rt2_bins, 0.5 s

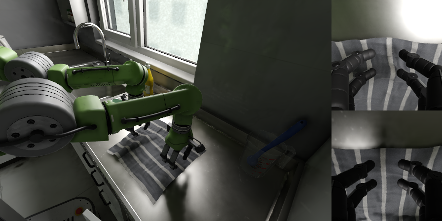R 597 -156 48, 0 0 -100, -95 -31 0, 36, tips 18 -26 147, 18 26 147, -18 26 147, -18 -26 146. L 523 52 48, 0 0 -100, 93 38 0, 36, tips 18 26 147, 18 -26 147, -18 -26 147, -18 26 147. Camera 380 -439 513, 40 71 -59, 89 -46 5

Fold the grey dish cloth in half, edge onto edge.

0 128 129 104 128 128 128 181 128 128 128 128 128 128 128 128 128 128 128 128 128 130 104 128 128 130 182 128 128 128 128 128 128 128 128 128 128 128 128
